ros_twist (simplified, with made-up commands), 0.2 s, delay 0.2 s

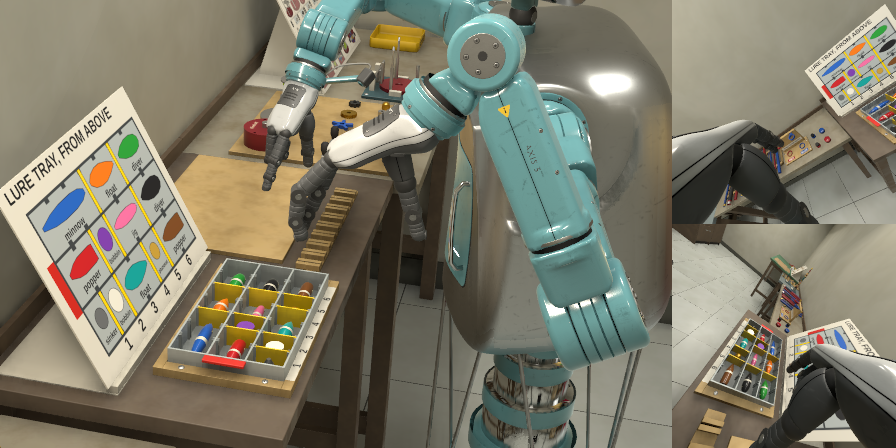R 401 -118 179, 2 1 -100, 51 86 2, 72, tips 15 -12 123, 15 105 124, 6 43 74. L 308 475 389, 0 0 -100, -100 0 0, 96, tips 15 12 123, 21 -106 124, 4 -106 125. Base. Camera 352 1483 900, -2 -89 -45, -100 -1 5

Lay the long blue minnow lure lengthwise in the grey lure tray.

right_twist: {linear: {x: -0.010, y: -0.012, z: -0.001}, angular: {x: 0.00, y: 0.00, z: 0.00}}
right_gripper: {position: 0.072}
right_thumb: {thumb_x: 0.000, thumb_y: 0.000, thumb_z: 0.000}
right_index: {index_x: 0.000, index_y: 0.000, index_z: 0.000}
right_middle: {middle_x: 0.000, middle_y: 0.000, middle_z: 0.000}
left_twist: {linear: {x: 0.000, y: 0.000, z: 0.000}, angular: {x: 0.00, y: 0.00, z: 0.00}}
left_gripper: {position: 0.096}
left_thumb: {thumb_x: 0.000, thumb_y: 0.000, thumb_z: 0.000}
left_index: {index_x: 0.000, index_y: 0.000, index_z: 0.000}
left_middle: {middle_x: 0.000, middle_y: 0.000, middle_z: 0.000}
cmd_vel: {linear: {x: 0.000, y: 0.000}, angular: {z: 0.00}}
